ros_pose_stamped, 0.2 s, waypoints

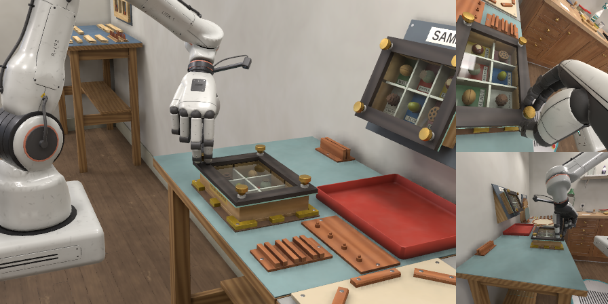R 471 84 90, -1 1 -100, -46 -89 -1, 32, tips 21 40 177, 33 94 178, 9 93 178, -14 57 92, -31 57 81. Base. Camera 14 -1145 555, 37 87 -33, 92 -39 1
pose: {position: {x: 0.4712, y: 0.0839, z: 0.0904}, orientation: {x: -0.971, y: 0.239, z: 0.007, w: 0.005}}
gripper: {position: 0.0317}
thumb: {thumb_x: 0.0213, thumb_y: 0.0402, thumb_z: 0.1769}
index: {index_x: 0.0333, index_y: 0.0936, index_z: 0.1780}
middle: {middle_x: 0.0088, middle_y: 0.0928, middle_z: 0.1777}
ring: {ring_x: -0.0137, ring_y: 0.0572, ring_z: 0.0917}
little: {little_x: -0.0312, little_y: 0.0568, little_z: 0.0810}
base: {forward: 0.0000, left: 0.0000, turn_left: 0.000}

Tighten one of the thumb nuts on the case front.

pose: {position: {x: 0.4698, y: 0.0846, z: 0.0916}, orientation: {x: -1.000, y: 0.010, z: 0.004, w: 0.002}}
gripper: {position: 0.0312}
thumb: {thumb_x: 0.0215, thumb_y: 0.0403, thumb_z: 0.1770}
index: {index_x: 0.0333, index_y: 0.0927, index_z: 0.1779}
middle: {middle_x: 0.0088, middle_y: 0.0935, middle_z: 0.1777}
ring: {ring_x: -0.0137, ring_y: 0.0573, ring_z: 0.0932}
little: {little_x: -0.0309, little_y: 0.0565, little_z: 0.0824}
base: {forward: 0.0000, left: -0.0001, turn_left: 0.000}
